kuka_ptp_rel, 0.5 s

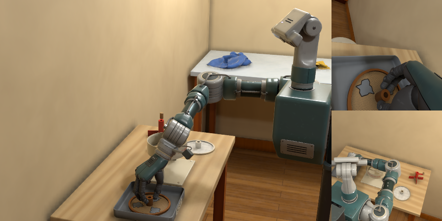R joints 91 -10 -102 84 63 -51 52, 443 320 33, 0 0 -100, 58 82 0, 22, tips 15 29 124, 24 64 124, 7 66 125, -10 43 56, -22 42 51. Torso joints 572. Base. Camera -152 1510 826, 39 -85 -35, -91 -41 0

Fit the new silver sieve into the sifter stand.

PTP_REL {A1 -1.14, A2 1.14, A3 5.81, A4 1.03, A5 0.07, A6 -5.23, A7 -3.22}
GRIP(31.0)
SET_thumb({thumb_x 0.0, thumb_y -2.2, thumb_z 0.0})
SET_index({index_x 0.1, index_y 2.8, index_z 0.8})
SET_middle({middle_x 0.0, middle_y 2.0, middle_z 0.0})
SET_ring({ring_x 0.1, ring_y -2.4, ring_z 8.5})
SET_little({little_x 0.1, little_y -2.0, little_z 7.2})
